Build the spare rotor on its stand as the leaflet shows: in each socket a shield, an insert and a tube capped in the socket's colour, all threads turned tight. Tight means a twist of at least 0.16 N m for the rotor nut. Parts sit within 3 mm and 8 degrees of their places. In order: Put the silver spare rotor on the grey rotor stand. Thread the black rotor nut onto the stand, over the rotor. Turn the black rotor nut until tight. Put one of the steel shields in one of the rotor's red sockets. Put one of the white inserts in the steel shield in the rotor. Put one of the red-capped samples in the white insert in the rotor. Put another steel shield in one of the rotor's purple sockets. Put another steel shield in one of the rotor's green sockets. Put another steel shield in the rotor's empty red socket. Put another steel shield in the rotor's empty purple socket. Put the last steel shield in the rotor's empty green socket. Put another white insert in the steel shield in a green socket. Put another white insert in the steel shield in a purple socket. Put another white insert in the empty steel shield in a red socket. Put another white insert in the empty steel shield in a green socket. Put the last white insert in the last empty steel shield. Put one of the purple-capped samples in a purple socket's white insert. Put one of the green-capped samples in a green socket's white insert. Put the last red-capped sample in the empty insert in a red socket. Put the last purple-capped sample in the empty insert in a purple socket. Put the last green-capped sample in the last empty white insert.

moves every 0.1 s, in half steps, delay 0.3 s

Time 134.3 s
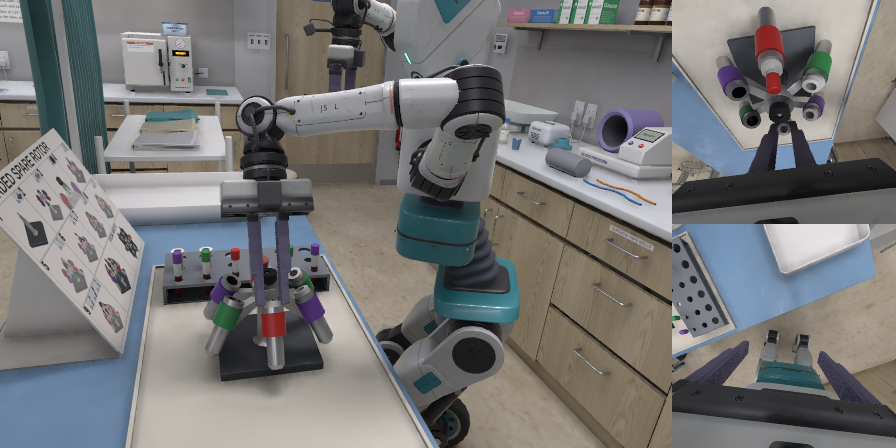C522 R505556549500600500525500597128e541503613 L483595402513586451596501527022e548524424

L500502500500500500512
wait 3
L499486502
L498464506501502498500
L490448520504506498500
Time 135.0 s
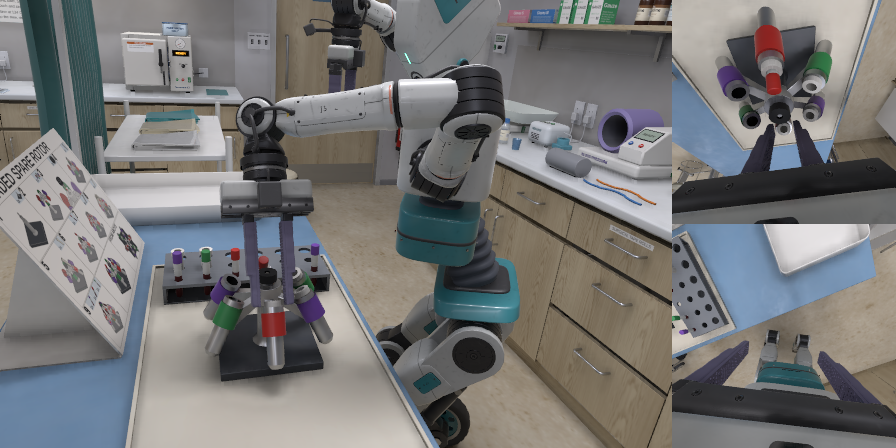C522 R505556549500600500525500597128e541503613 L483595402513586451596501527034e548524424

L474440541508516498500
L464456558512524496500e483486513
L457484565515528495500e473494509
L454504566518532495500e470504502
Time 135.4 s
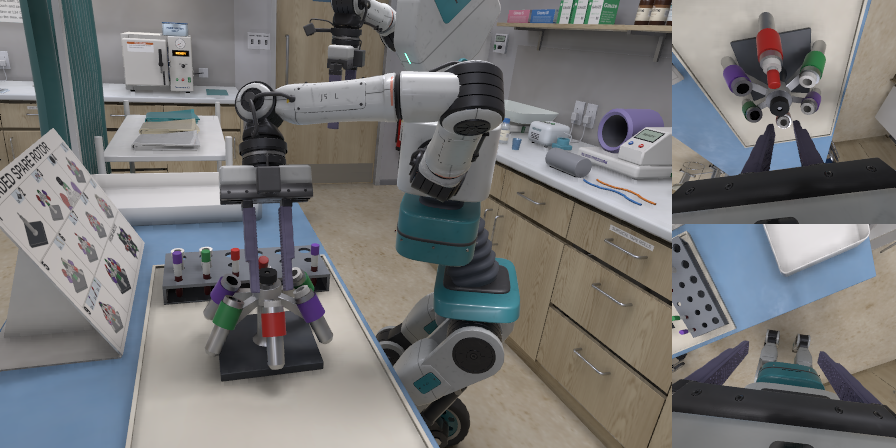C522 R505556549500600500525500597128e541503613 L480585407511588454598499521034e547522426

L454514566519532496500
L456516567519532496500
L455516568517532496500
L455516568517532496500
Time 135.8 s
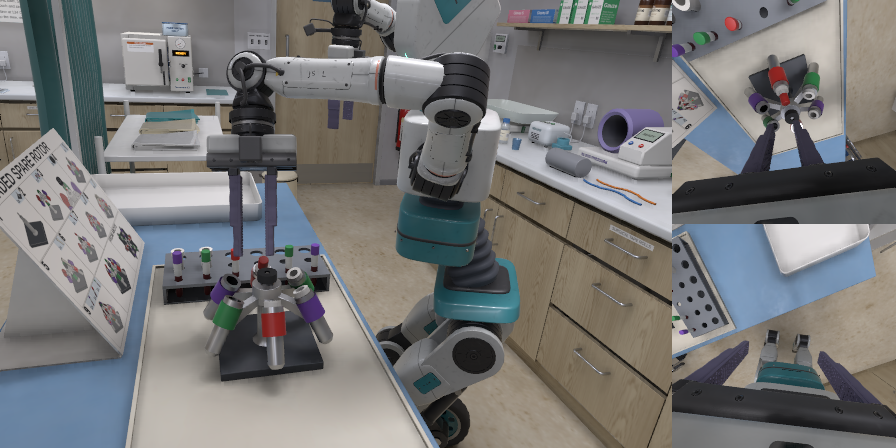C522 R505556549500600500525500597128e541503613 L472584419506592461600494500034e540522427

L456516567519532496500
L456514567519532496500
L457514568518532497500
L457514568518532497500
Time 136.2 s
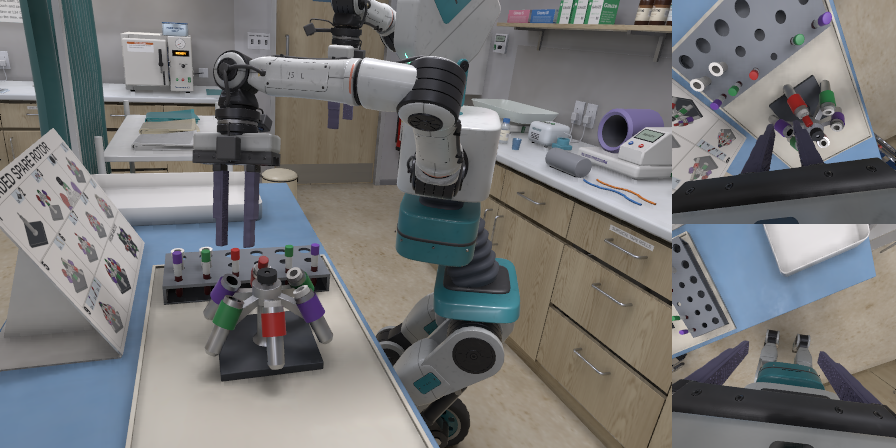C522 R505556549500600500525500597128e541503613 L462587435502596473596491475034e531523429

L457514565519532496500
L457518565518532497500
L461522563518532497500
L471532550515528498500
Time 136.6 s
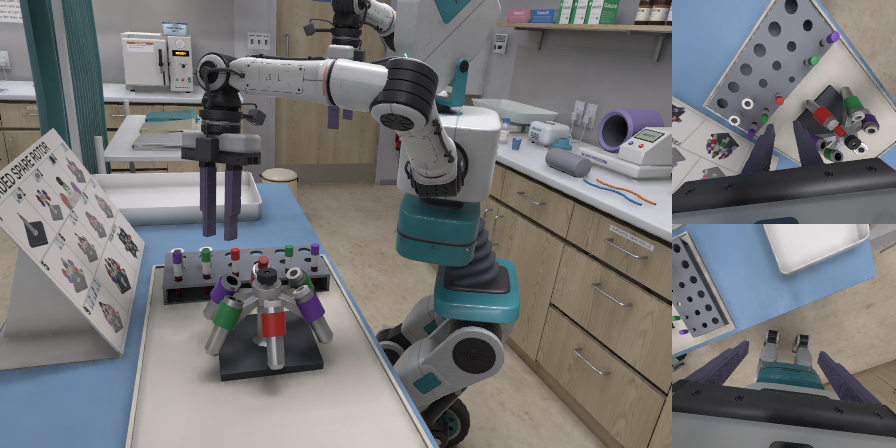C522 R505556549500600500525500597128e541503613 L453590449500599486587493451034e522524433

L482546529512520500500
L493550512508512503500
L498546503e498512492
L500532500
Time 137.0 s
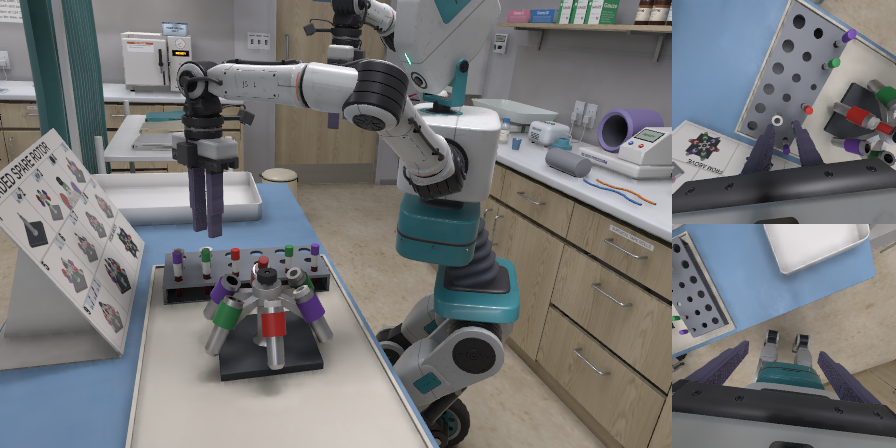C522 R505556549500600500525500597128e541503613 L445598462501600499573498432034e514527436

hold
hold
hold
L500500500
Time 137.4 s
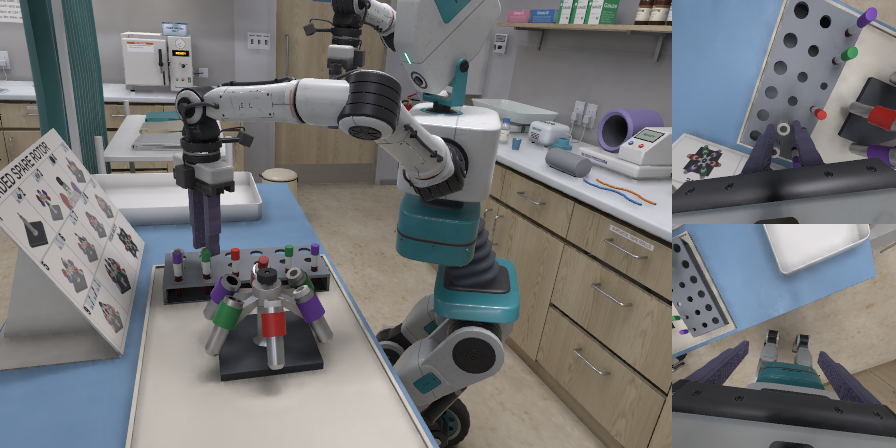C522 R505556549500600500525500597128e541503613 L445605462500600500571500430034e514529434

L500500500500500500466
hold
hold
hold
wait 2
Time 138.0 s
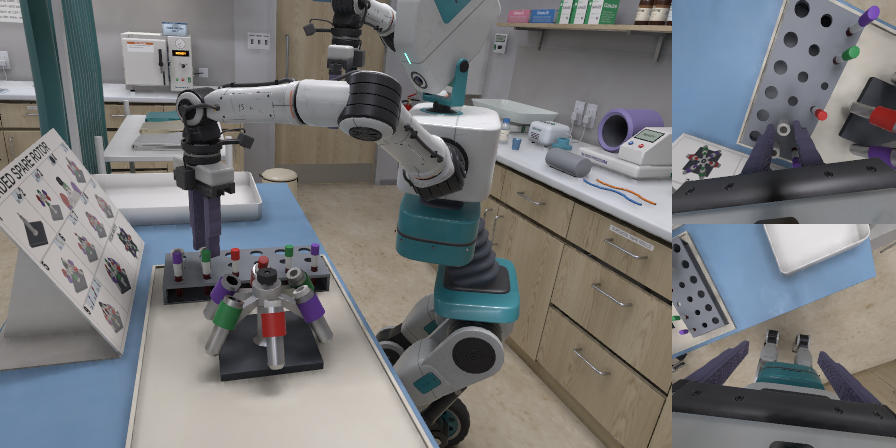C522 R505556549500600500525500597128e541503613 L445605462500600500571500430026e514529434

L500496500
L500480500
L500456500
L500430500
L501412498
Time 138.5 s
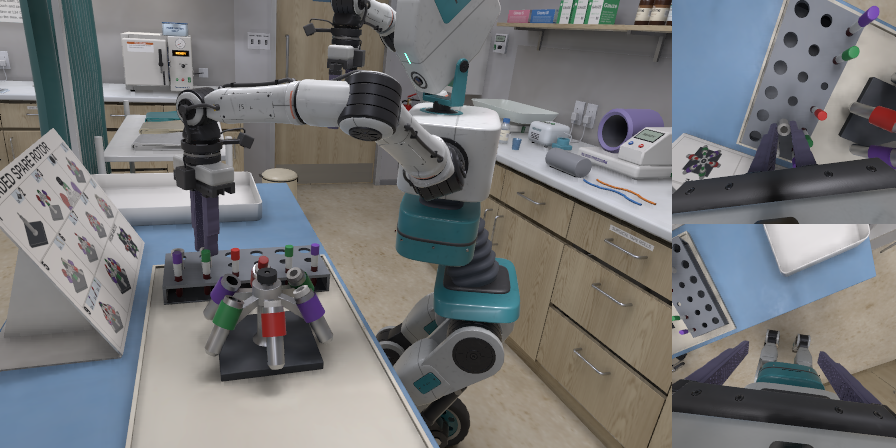C522 R505556549500600500525500597128e541503613 L445603462500600500571500430023e514528434

L509406486496500502500
L519414470491500506500
L534440446488500511500
L545466424484500514500e569510454
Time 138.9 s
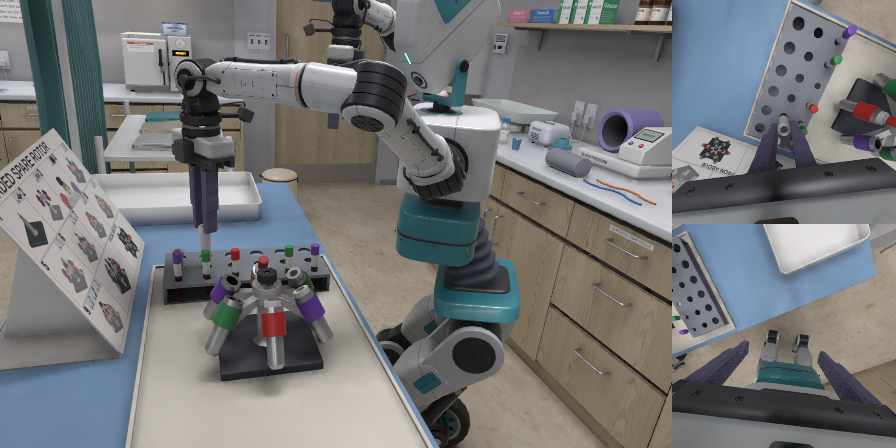C522 R505556549500600500525500597128e541503613 L445585461499600499571500430023e517523437

L552484414483500515500e575528445
L554490414482500514500
L551494419483500513500
L548496424483500513500e557556458
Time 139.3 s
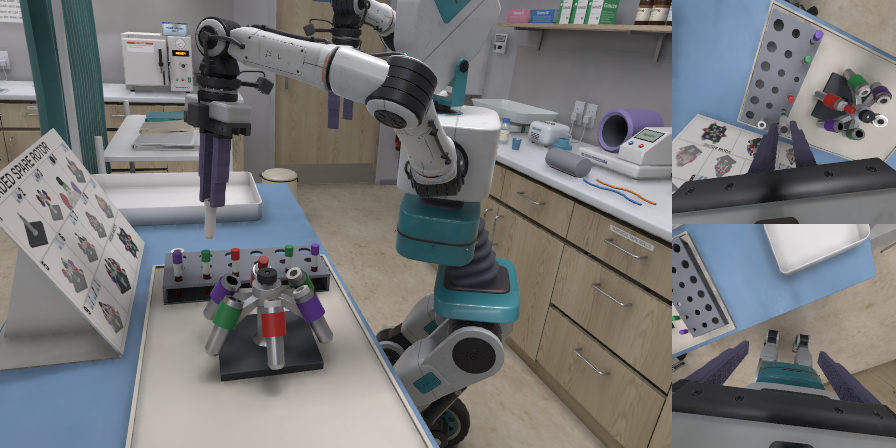C522 R505556549500600500525500597128e541503613 L453576449489599491571501430023e531526427

L544496426483500513500e566534473
L546494427483498513500e586504491
L547498426483498513500e594500498
L546510427484500514500e594512498
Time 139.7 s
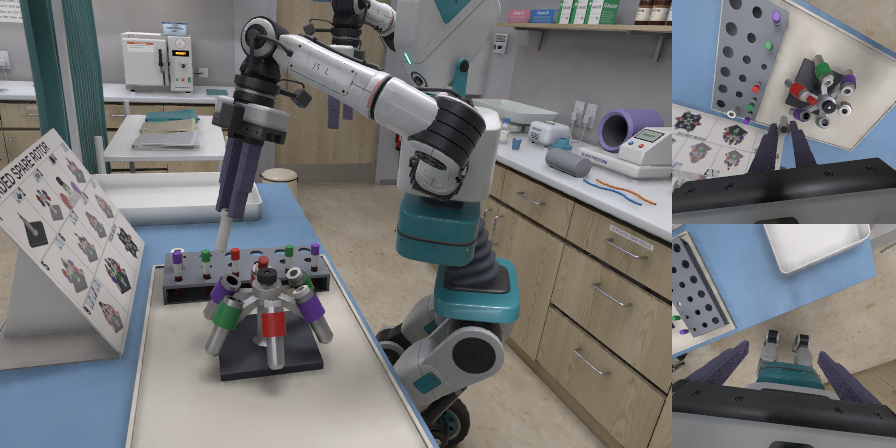C522 R505556549500600500525500597128e541503613 L464574431478595479571501429023e546537418

L538522439485500512500e583518500
L523532463490500508500
L510532485
L503518495
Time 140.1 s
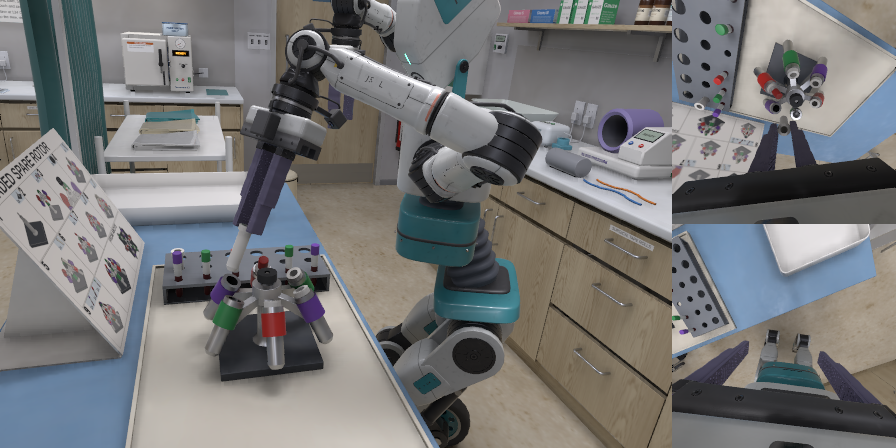C522 R505556549500600500525500597128e541503613 L474576414466588467571500430023e566539417

hold
hold
L500498500499500502500
hold
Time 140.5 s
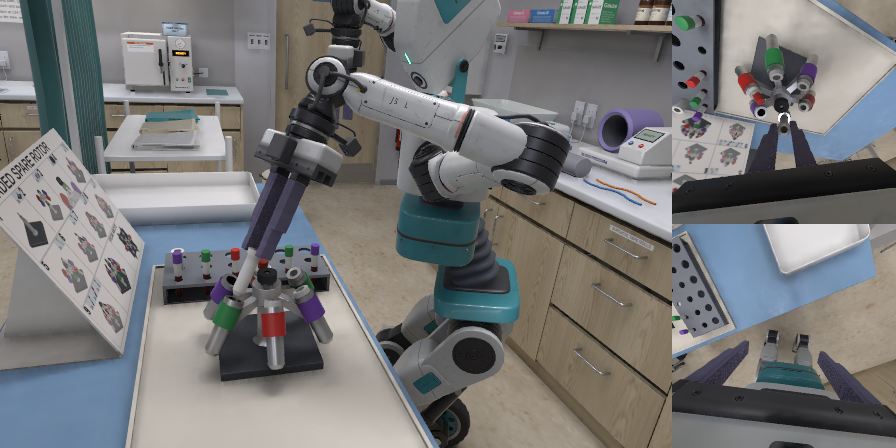C522 R505556549500600500525500597128e541503613 L476580412465587465571500430023e569541417

hold
L498504499498498499500
L496508495
L493512493
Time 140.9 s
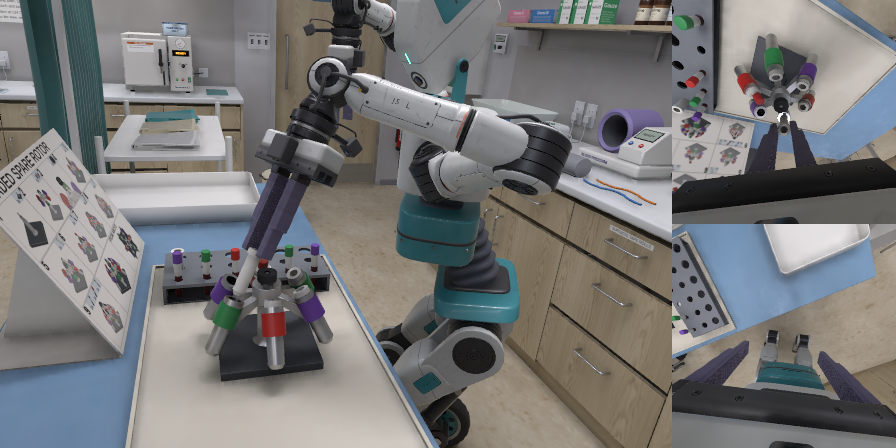C522 R505556549500600500525500597128e541503613 L476580412465587465571500430023e570541417

L491518492
L487530487
L484540485
L481542481
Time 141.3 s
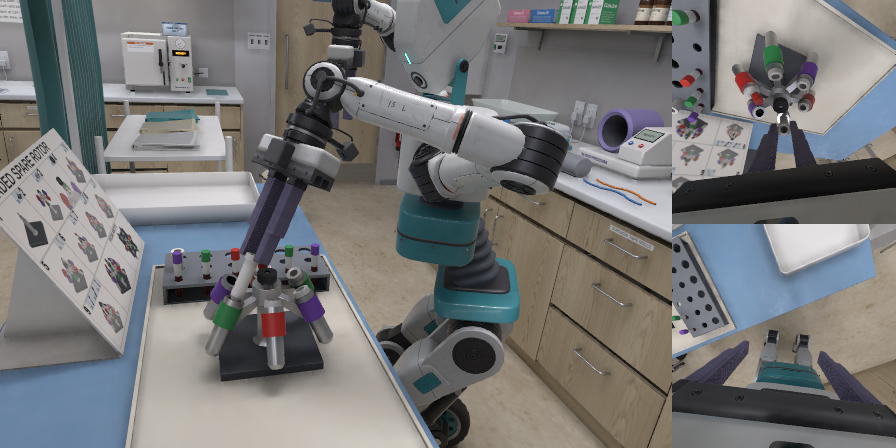C522 R505556549500600500525500597128e541503613 L474583410466587464572499430023e569541417

L483542482
L485534486
L491524492
L496512495
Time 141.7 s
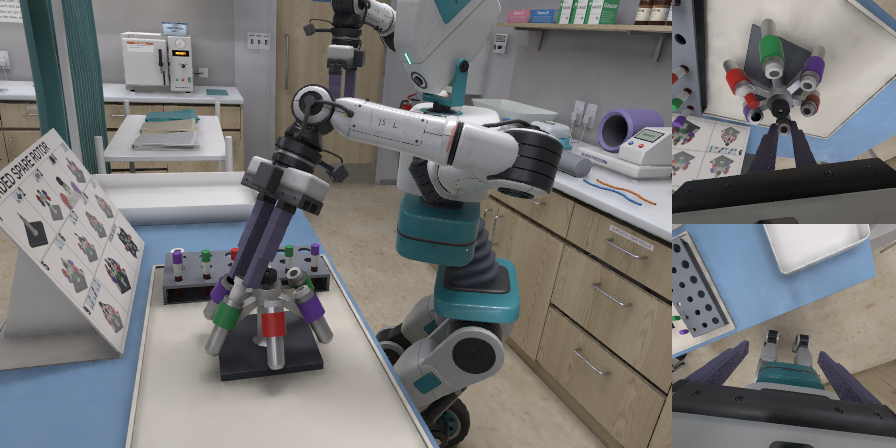C522 R505556549500600500525500597128e541503613 L471592407466587464572499430023e567543416

hold
hold
hold
hold
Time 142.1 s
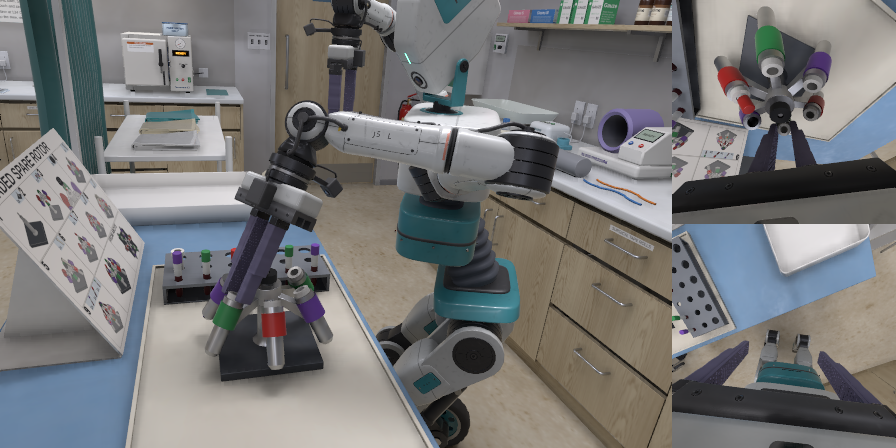C522 R505556549500600500525500597128e541503613 L469595405465586464572499430023e566543416

hold
L500502500501500498511
hold
hold
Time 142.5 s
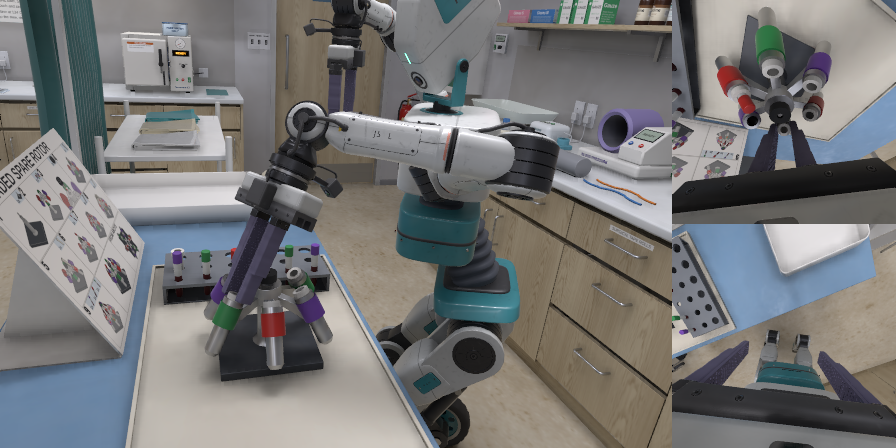C522 R505556549500600500525500597128e541503613 L469595405466587464572499430023e566543416

hold
hold
L498498499
L499496502
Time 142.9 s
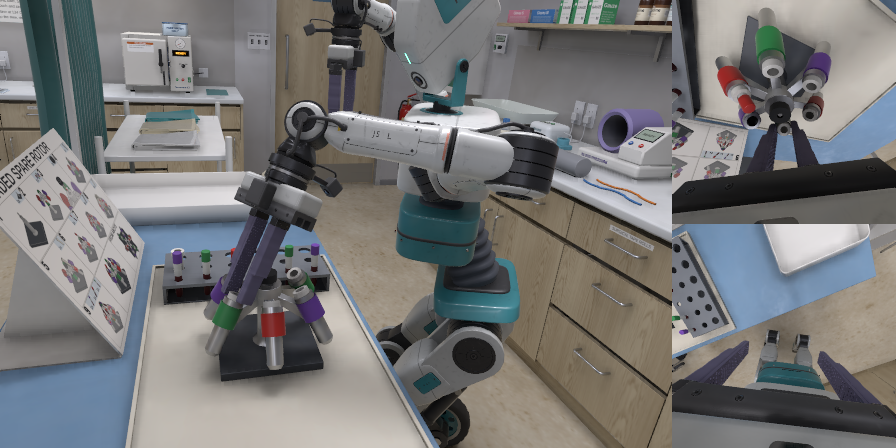C522 R505556549500600500525500597128e541503613 L469595405466587464572499430034e566543416

L504482509500498500500
L502468520503494499500
L482476540510478499500
L461492558517462499500
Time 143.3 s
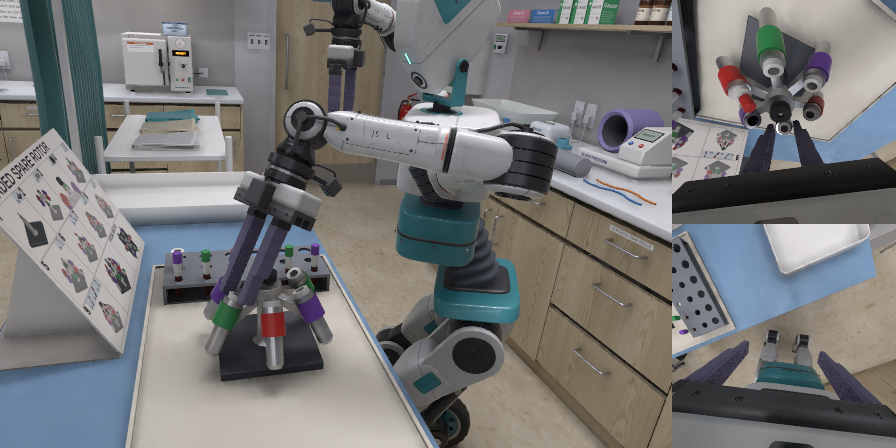C522 R505556549500600500525500597128e541503613 L470592407467587464572499431034e566543416

L463502552515466498500
L474504533511478497500
L482502524507482500500
L481502526507484500500
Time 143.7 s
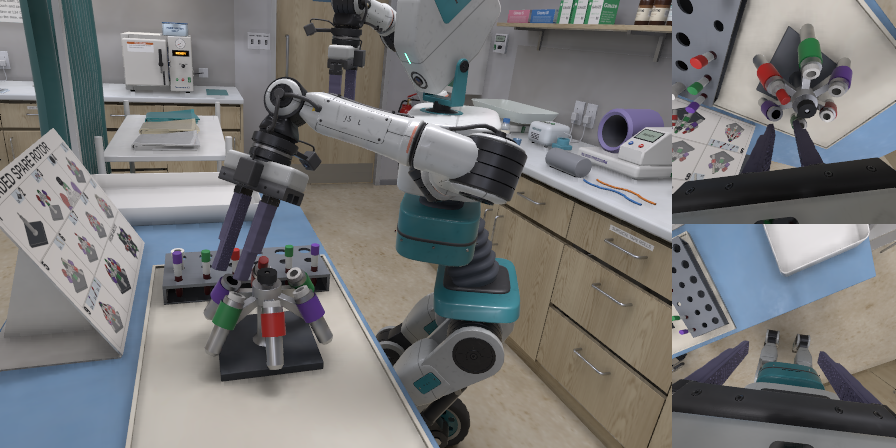C522 R505557549500600500525500597128e541503613 L463590417476591467586505449034e550546414

L480502525507486500500
L481502523507484500500e452528505
L482502524507482500500e469494509
L479502529508480498500e478452517
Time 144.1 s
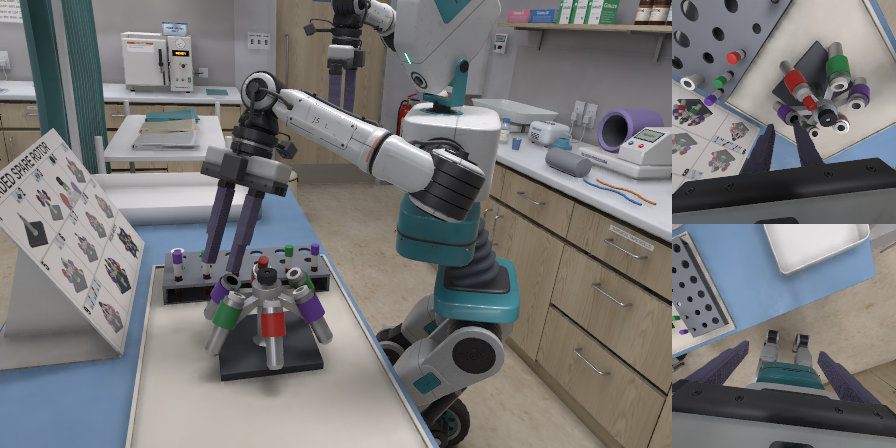C522 R505556549500600500525500597128e541503613 L459591422479593469591507459034e538553414

L476500534510480499500e482426524
L472502537512478500500e482426529
L472500537512478500500
L462502549516468501500
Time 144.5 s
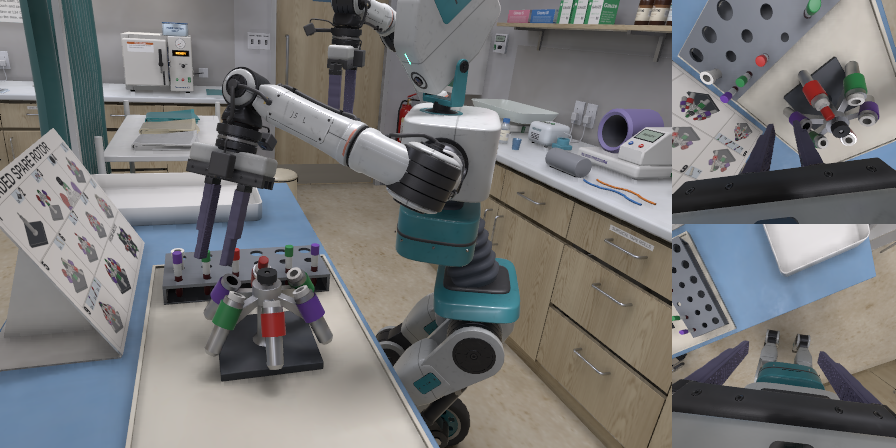C522 R505556549500600500525500597128e541503613 L455591428485595472596507474034e532545418

L447504569522456499500
L439504582524450499500
L438504584524450499500
L443510575524452499500
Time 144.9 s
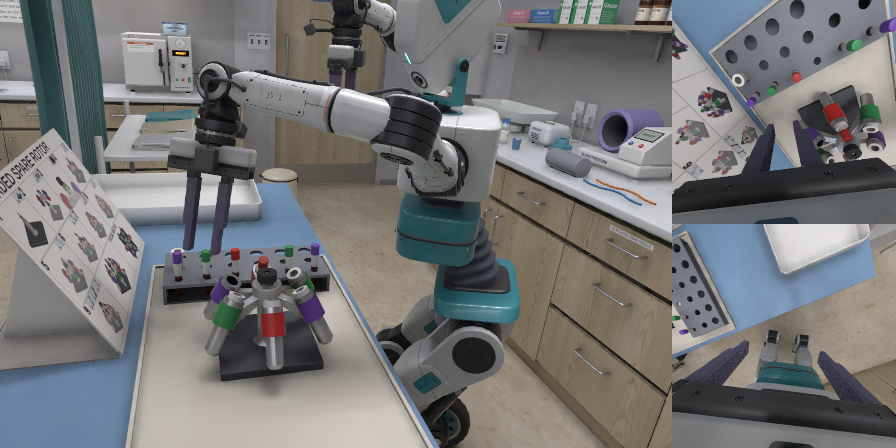C522 R505556549500600500525500597128e541503613 L445592442493598483600507505034e522531427

L450520565523454498500
L466534543515466498500
L486544519508480498500
L497544505503490499500
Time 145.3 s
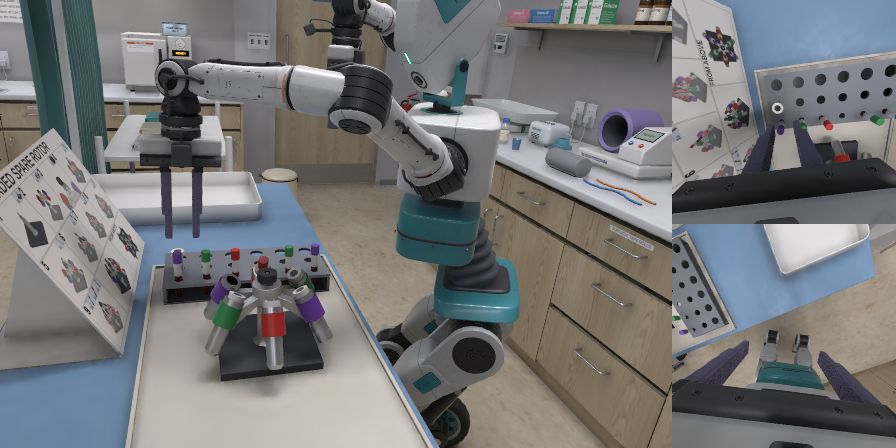C522 R505556549500600500525500597128e541503613 L433595458500600498592501540034e507528441

L500538500
L501524498
hold
hold
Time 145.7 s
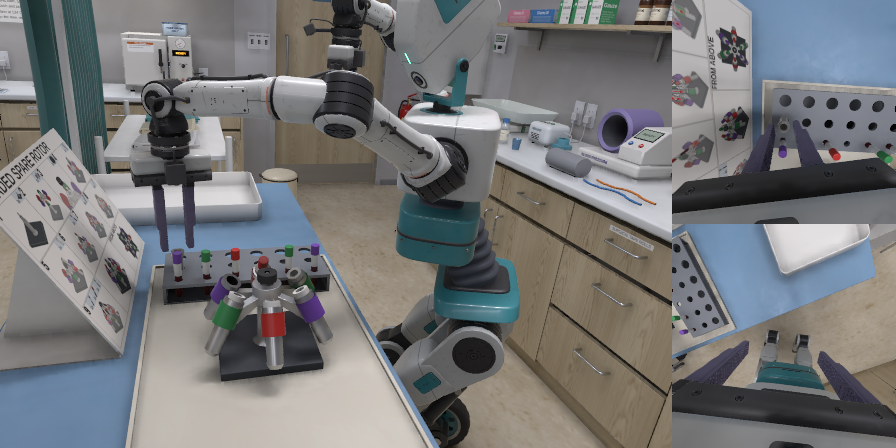C522 R505556549500600500525500597128e541503613 L432604459501600500589499546034e504531441

hold
L500500500500500500466
hold
hold
hold
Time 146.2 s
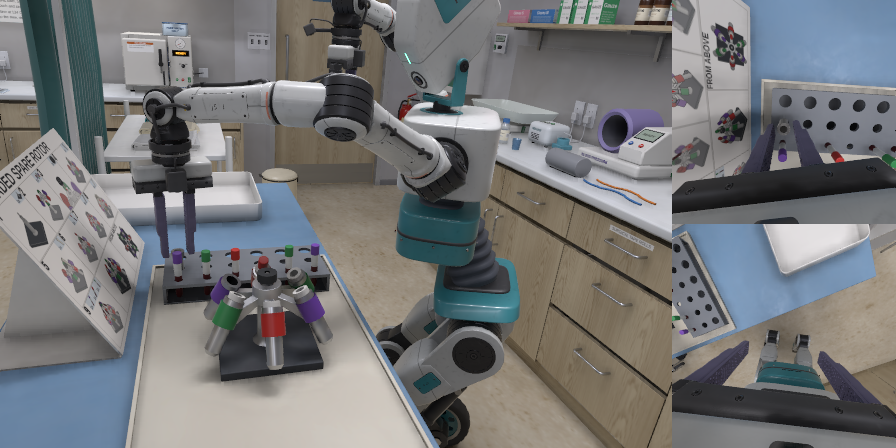C522 R505556549500600500525500597128e541503613 L432605459501600500589500546034e505531441

hold
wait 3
Le503490507
Le501482513
L499488502
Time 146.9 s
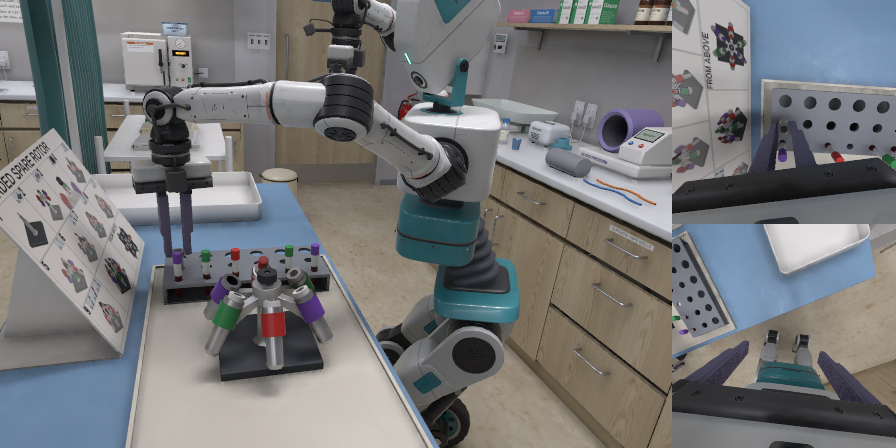C522 R505556549500600500525500597128e541503613 L432605459501600500589500546022e505531441

L499466502e504482512
L498440503e507478516
L498414506e507474519
L506404499502498504500e517472511
